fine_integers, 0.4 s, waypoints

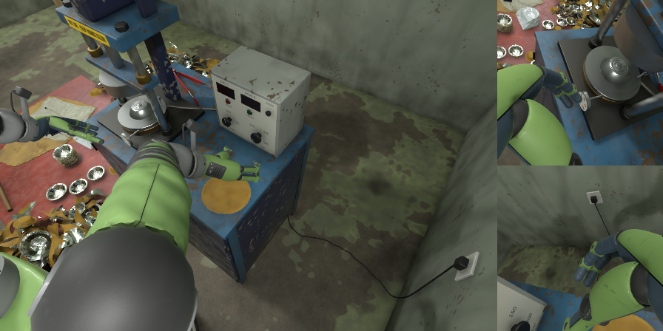R 690 -113 876, 72 25 -65, 13 -96 -23, 74, tips 15 -3 145, 23 86 144, 6 86 144. L 499 251 905, 59 -45 -67, -19 -89 42, 118, tips 15 27 141, 23 -110 144, 6 -110 144. Camera 373 -425 1459, 43 38 -82, 61 -79 -5
68955,-11301,87554,-26288,-414,-11576,7372,1513,-319,14450,2305,8557,14385,609,8551,14361,49853,25092,90498,25036,-542,9040,11810,1510,2746,14094,2316,-11017,14383,610,-11025,14371

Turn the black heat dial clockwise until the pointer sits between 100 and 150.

72531,-5646,82065,-25432,499,-14943,7427,1518,-362,14445,2357,8595,14432,606,8582,14412,49848,25119,90490,25024,-553,9049,11810,1510,2746,14094,2316,-11017,14383,610,-11025,14371
